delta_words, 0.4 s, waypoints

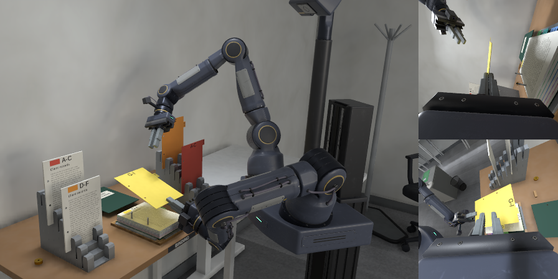R -189 436 1467, -17 72 -68, -77 33 54, 14. L -114 603 1335, -79 -29 54, -24 96 17, 0. Base. Camera 746, 1 27 96, 100 -4 0

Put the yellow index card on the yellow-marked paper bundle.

R right 19 down 38 near 10 tipaway 12 ccw 1 tipleft 12 L right 16 down 47 away 36 tipnear 10 tipright 13 open 1 B500500500
